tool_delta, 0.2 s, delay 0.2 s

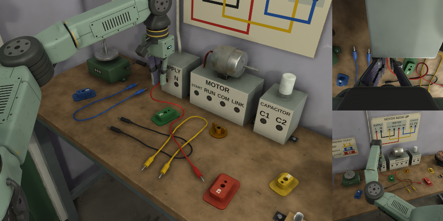R -31 482 795, 1 100 1, 77 -1 -64, 10. Base. Camera 549, -2 61 79, 100 3 0

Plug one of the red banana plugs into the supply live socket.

R506500501500502500490 B500500500
